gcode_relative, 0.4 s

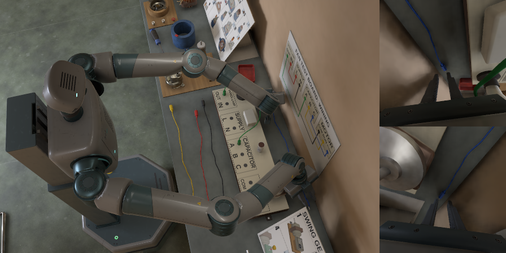R 837 -355 53, 31 -33 -89, 90 41 15, 30. L 832 161 50, 29 59 -75, -96 24 -18, 26. Base. Camera 405 -684 1555, 2 45 -89, 98 -20 -8

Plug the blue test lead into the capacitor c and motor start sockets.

T1 G91 G1 X-0.1 Y0.4 Z-25.1 A0.6 B-0.3 C-0.4 S29.6
T2 G91 G1 X0.7 Y0.9 Z-21.8
